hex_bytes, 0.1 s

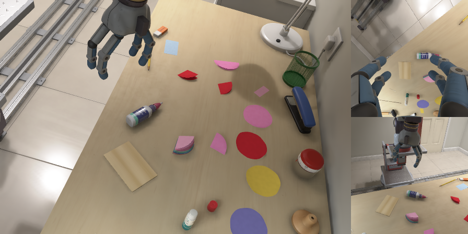R -39 471 536, -10 99 -4, 74 10 66, 90, tips 18 -55 147, 18 51 147, -18 51 147, -18 -51 147. Camera 678, 14 76 64, 98 -18 0

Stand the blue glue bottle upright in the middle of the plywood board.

7EC8BA8498517F999967880081E8008007E58008007E580080081B800
